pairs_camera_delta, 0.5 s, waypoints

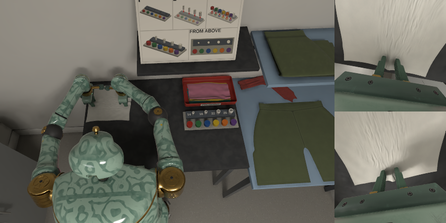R -247 -55 1362, -1 46 89, -5 -89 46, 25. L -443 -53 1360, 0 46 89, 5 89 -46, 25. Base. Camera 1197, 0 -46 -89

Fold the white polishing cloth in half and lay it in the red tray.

R: position x=+1 y=+0 z=+4 rotation rx=+0.1 ry=+0.1 rz=+0.1 grip=-6 | L: position x=+0 y=+1 z=+3 rotation rx=+0.1 ry=+0.3 rz=-0.1 grip=-7 | base forward=+0 left=+0 turn_left=+0.0
